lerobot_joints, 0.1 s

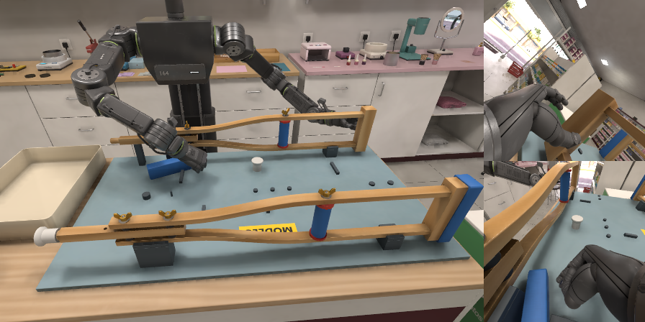R joints 77 10 -100 66 121 -64 -25, 450 64 46, -54 -12 -83, 13 97 -22, 0, tips 18 37 68, 15 38 104, 5 37 63, -9 34 55, -18 32 50. L joints 139 144 -144 90 70 25 67, 334 655 109, 100 1 7, 2 -99 -13, 52, tips 12 -7 105, 20 -72 106, 5 -72 105, -8 -34 55, -18 -33 50. Torso joints 788. Base. Camera 1203 167 551, -83 5 -55, 7 100 -1
{"right_j1.pos": 77.0, "right_j2.pos": 9.8, "right_j3.pos": -99.8, "right_j4.pos": 65.8, "right_j5.pos": 120.9, "right_j6.pos": -63.9, "right_j7.pos": -24.8, "right_grip.pos": 0, "right_thumb_x.pos": 17.7, "right_thumb_y.pos": 36.9, "right_thumb_z.pos": 67.6, "right_index_x.pos": 14.9, "right_index_y.pos": 37.7, "right_index_z.pos": 103.7, "right_middle_x.pos": 5.0, "right_middle_y.pos": 36.6, "right_middle_z.pos": 62.6, "right_ring_x.pos": -8.6, "right_ring_y.pos": 34.1, "right_ring_z.pos": 55.5, "right_little_x.pos": -18.4, "right_little_y.pos": 32.4, "right_little_z.pos": 50.3, "left_j1.pos": 138.9, "left_j2.pos": 144.2, "left_j3.pos": -144.4, "left_j4.pos": 90.2, "left_j5.pos": 70.0, "left_j6.pos": 24.8, "left_j7.pos": 67.5, "left_grip.pos": 64, "left_thumb_x.pos": 12.4, "left_thumb_y.pos": -7.4, "left_thumb_z.pos": 104.7, "left_index_x.pos": 20.3, "left_index_y.pos": -72.0, "left_index_z.pos": 105.7, "left_middle_x.pos": 5.1, "left_middle_y.pos": -71.7, "left_middle_z.pos": 105.5, "left_ring_x.pos": -8.3, "left_ring_y.pos": -34.3, "left_ring_z.pos": 54.8, "left_little_x.pos": -18.3, "left_little_y.pos": -32.7, "left_little_z.pos": 49.9, "t1.pos": 788.3, "forward.pos": 0.0, "left.pos": 0.0, "turn_left.pos": 0.0}

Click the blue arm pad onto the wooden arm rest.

{"right_j1.pos": 78.7, "right_j2.pos": 8.2, "right_j3.pos": -98.1, "right_j4.pos": 62.3, "right_j5.pos": 121.9, "right_j6.pos": -67.1, "right_j7.pos": -25.4, "right_grip.pos": 0, "right_thumb_x.pos": 17.8, "right_thumb_y.pos": 37.4, "right_thumb_z.pos": 67.4, "right_index_x.pos": 14.8, "right_index_y.pos": 38.8, "right_index_z.pos": 103.8, "right_middle_x.pos": 5.4, "right_middle_y.pos": 36.4, "right_middle_z.pos": 62.0, "right_ring_x.pos": -7.9, "right_ring_y.pos": 34.2, "right_ring_z.pos": 55.8, "right_little_x.pos": -18.3, "right_little_y.pos": 32.4, "right_little_z.pos": 50.2, "left_j1.pos": 138.9, "left_j2.pos": 144.2, "left_j3.pos": -144.4, "left_j4.pos": 90.3, "left_j5.pos": 70.0, "left_j6.pos": 24.8, "left_j7.pos": 67.5, "left_grip.pos": 64, "left_thumb_x.pos": 12.5, "left_thumb_y.pos": -7.1, "left_thumb_z.pos": 105.1, "left_index_x.pos": 20.6, "left_index_y.pos": -72.6, "left_index_z.pos": 105.8, "left_middle_x.pos": 5.1, "left_middle_y.pos": -71.5, "left_middle_z.pos": 105.4, "left_ring_x.pos": -8.3, "left_ring_y.pos": -34.2, "left_ring_z.pos": 54.3, "left_little_x.pos": -18.1, "left_little_y.pos": -32.7, "left_little_z.pos": 50.0, "t1.pos": 788.3, "forward.pos": 0.1, "left.pos": 0.0, "turn_left.pos": 0.0}
